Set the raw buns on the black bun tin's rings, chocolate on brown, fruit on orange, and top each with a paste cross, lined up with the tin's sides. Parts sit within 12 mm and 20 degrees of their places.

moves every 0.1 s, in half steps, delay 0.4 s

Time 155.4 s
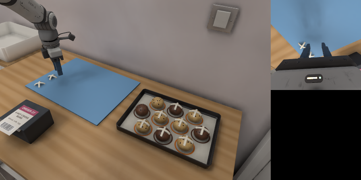C539 R413619428500600500556500417040e410511350

hold
hold
R497520505
R492536509500500500497
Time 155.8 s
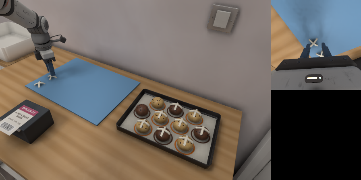C539 R401626436500600499559499419040e404521356

R491538506
R496522502
R500508500500500500497
hold
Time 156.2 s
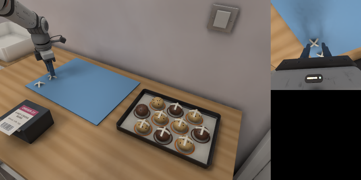C539 R401627436500600500559500419040e403522357

R500500500500500500497
hold
R500500500500500500497
hold
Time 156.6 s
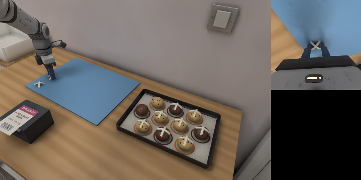C539 R400633437500600500559500419034e403526358

R500500500500500500497
hold
R498498499500500500497
R500484500
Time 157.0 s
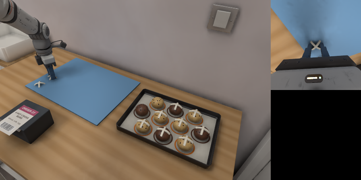C539 R400633437500600500559500419031e403526358

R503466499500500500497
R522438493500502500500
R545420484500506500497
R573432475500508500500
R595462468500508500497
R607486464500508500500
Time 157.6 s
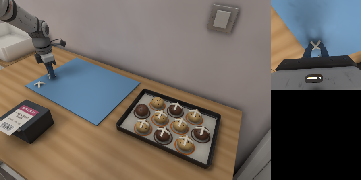C539 R400630437500600500559500419029e403524358

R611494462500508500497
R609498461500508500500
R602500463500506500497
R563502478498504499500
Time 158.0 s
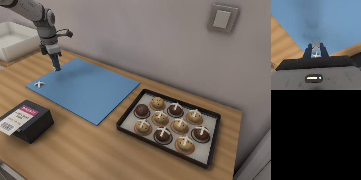C539 R414617432500600500555500417026e410513352

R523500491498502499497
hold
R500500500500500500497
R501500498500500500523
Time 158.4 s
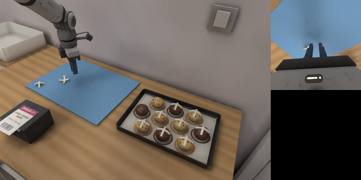C539 R436617425499600500551501414020e422509348

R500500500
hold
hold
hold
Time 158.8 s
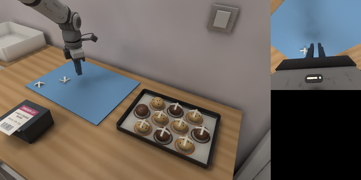C539 R439617424500600500550500413014e423509347

hold
hold
hold
R496486502506504487520
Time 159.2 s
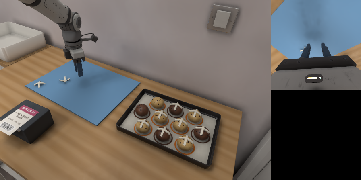C539 R439617424500600500550500413040e423509347

R488474507511510473500
R469470513515512467500
R453480516515512464500
R444490518514512466500
R442498518514512466500
R447510517515512467500
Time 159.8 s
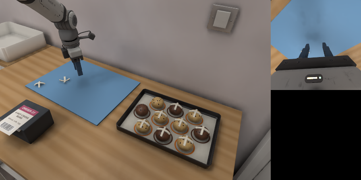C539 R438614424509600503547499412050e420506346

R453526516515512467500
R463542511514512466500
R473548508514512466500
R481548506513512470500
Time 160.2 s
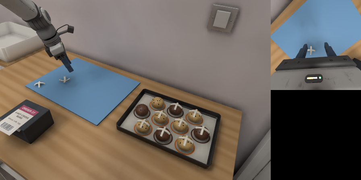C539 R428612428533594511538497408060e407504346

R489540505510508478500
R496524502506504487500
R500508500
hold
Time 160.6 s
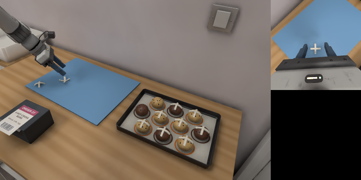C539 R420619430556581516530498405060e396512351

hold
R499516497
R501532496499502502497
R499534497
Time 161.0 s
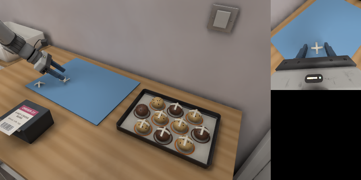C539 R418625431565574517526500403060e391519354

R500522500
R501510498500500500497
hold
R500500500500500500497
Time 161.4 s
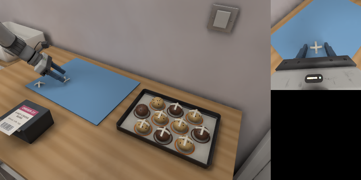C539 R418628430565574517525500403060e391521355

R500500500
R500500500500500500497
hold
R500500500500500500497
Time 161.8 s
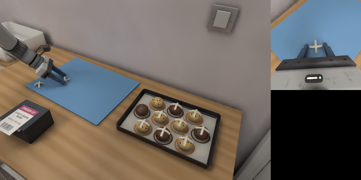C539 R419631430565574516525500403054e391523356

hold
R500498500
R500486500
R501474498501500503497
R499474497497502515496
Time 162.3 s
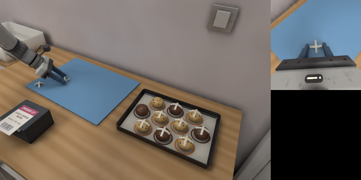C539 R419631431565574516525500403047e391523356

R501484498494506527509
R502490501491508535497
R500490500491506538500
R498490499492506536500
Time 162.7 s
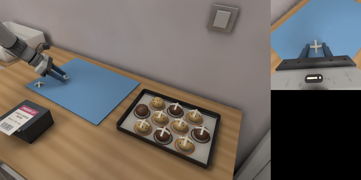C539 R418628430564576516525500403045e392521355

R500490500492506536500
R500498500492508536497
R500500500494508537500
R498500499495506535497
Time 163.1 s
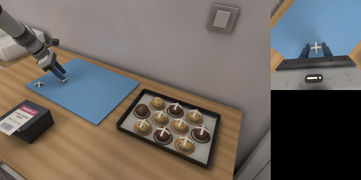C539 R418626430544590509521500402041e398516353

R500500500497504522500
R500500500499502509497
hold
R500500500500500500497
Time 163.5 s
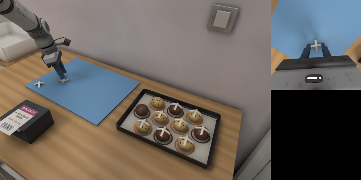C539 R418625430519598503515500401035e405515353

hold
R500500500498500499497
hold
R498500499500500500497
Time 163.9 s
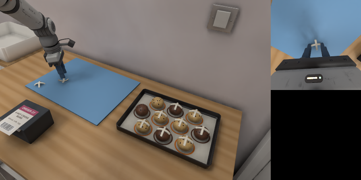C539 R418625430513599502514500401029e409515353

hold
R500498500500500500497
hold
R500500500500500500497
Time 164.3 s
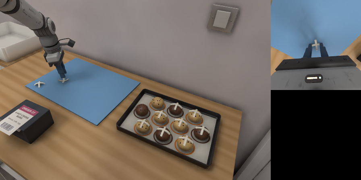C539 R418625430513599501514499401023e409515353

hold
R500500500500500500497
hold
R500500500500500500497
